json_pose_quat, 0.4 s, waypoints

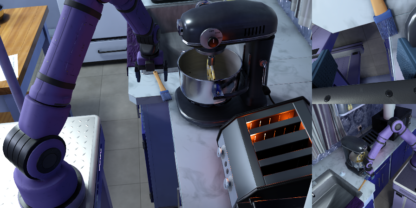R 555 404 100, 0 0 -100, 100 -10 0, 94. Camera 559 -749 920, 0 77 -64, 100 -6 -7
{"arm": {"position": [0.555, 0.404, 0.100], "rotation": [0.002, 0.742, 0.671, -0.001], "gripper": 0.094}}

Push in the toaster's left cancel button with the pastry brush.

{"arm": {"position": [0.556, 0.411, 0.096], "rotation": [0.001, 0.733, 0.680, -0.002], "gripper": 0.089}}
